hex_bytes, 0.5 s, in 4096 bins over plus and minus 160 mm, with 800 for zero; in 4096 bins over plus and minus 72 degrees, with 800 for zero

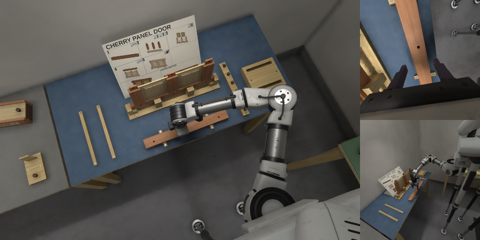R -7 1146 292, 0 100 0, 36 0 -93, 68. Base. Camera 1228, 0 96 28, 100 0 0

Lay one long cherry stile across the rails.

80D80298C800800800626800800800
